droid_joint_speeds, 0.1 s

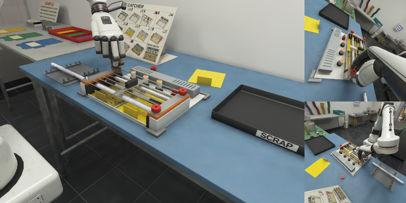R joints -27 36 74 -66 124 99, 593 161 84, -2 0 -100, -39 -92 0, 18, tips 23 47 176, 33 86 177, 9 86 177, -14 59 82, -31 59 74. Torso joints 416. Base. Camera 69 -472 380, 67 55 -50, 64 -77 1

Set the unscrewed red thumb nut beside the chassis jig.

[-0.18, -0.64, 0.99, 0.09, -1.53, -0.40, 0.98, 0.000, 0.000, 0.000, 0.000, 0.000, 0.000, 0.000, 0.000, 0.000, 0.000, 0.000, 0.000, -0.003, 0.004, -0.010, 0.000, 0.000, 0.000, 0.00]
